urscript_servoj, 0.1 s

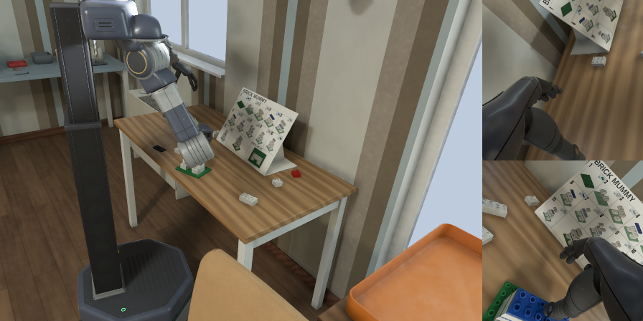R joints 43 31 -124 106 -16 -61 64, 332 59 104, 15 10 -98, 83 53 18, 76, tips 15 1 125, 24 93 126, 6 92 125, -10 40 66, -21 39 59. L joints 54 51 20 52 22 -108 -94, 400 583 202, 0 0 -100, -83 56 0, 96, tips 15 12 123, 21 -106 124, 4 -106 125, -13 -107 122, -28 -104 102. Torso joints 655. Base. Camera -90 -1272 765, 37 80 -46, 92 -39 6
servoj([0.7511, 0.5427, -2.1648, 1.8429, -0.2819, -1.0595, 1.1150]) # right
rq_move(53) # right
set_thumb([0.015, 0.001, 0.125]) # right
set_index([0.024, 0.093, 0.126]) # right
set_middle([0.006, 0.092, 0.125]) # right
set_ring([-0.010, 0.040, 0.066]) # right
set_little([-0.021, 0.039, 0.059]) # right
servoj([0.9388, 0.8917, 0.3438, 0.9157, 0.3901, -1.8769, -1.6436]) # left
rq_move(0) # left
set_thumb([0.015, 0.012, 0.123]) # left
set_index([0.021, -0.106, 0.124]) # left
set_middle([0.004, -0.106, 0.125]) # left
set_ring([-0.013, -0.107, 0.122]) # left
set_little([-0.028, -0.104, 0.102]) # left
set_torso([0.655])
set_base([0.000, 0.000, 0.0000])

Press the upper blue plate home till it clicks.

servoj([0.7529, 0.5393, -2.1711, 1.8202, -0.2903, -1.0409, 1.1253]) # right
rq_move(51) # right
set_thumb([0.015, 0.001, 0.124]) # right
set_index([0.023, 0.093, 0.126]) # right
set_ring([-0.010, 0.040, 0.067]) # right
servoj([0.9385, 0.8927, 0.3434, 0.9134, 0.3896, -1.8755, -1.6432]) # left
set_base([0.000, 0.000, 0.0001])
